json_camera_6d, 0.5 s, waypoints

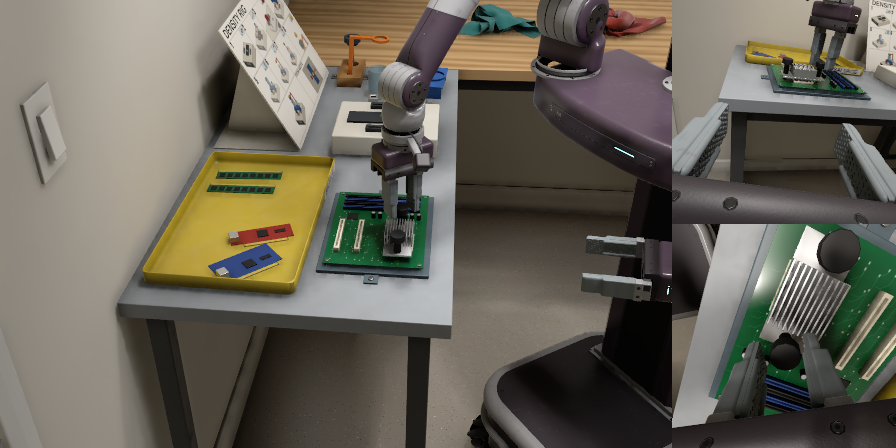R 114 -32 1378, 3 83 55, -89 27 -36, 34. L 392 60 1213, -94 -9 32, 32 -51 80, 94. Base. Camera 1609, -3 -83 -55
{"right": {"position": [0.114, -0.032, 1.378], "rotation": [0.447, 0.482, -0.753, -0.894, 0.271, -0.357], "gripper": 0.034}, "left": {"position": [0.392, 0.060, 1.213], "rotation": [-0.090, -0.852, -0.515, 0.316, -0.515, 0.797], "gripper": 0.094}, "base": [0.000, 0.000, 0.000]}

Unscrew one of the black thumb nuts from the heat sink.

{"right": {"position": [0.114, -0.032, 1.378], "rotation": [-0.572, 0.468, -0.673, -0.820, -0.297, 0.490], "gripper": 0.000}, "left": {"position": [0.392, 0.060, 1.213], "rotation": [-0.089, -0.851, -0.517, 0.317, -0.517, 0.796], "gripper": 0.094}, "base": [0.000, 0.000, 0.000]}
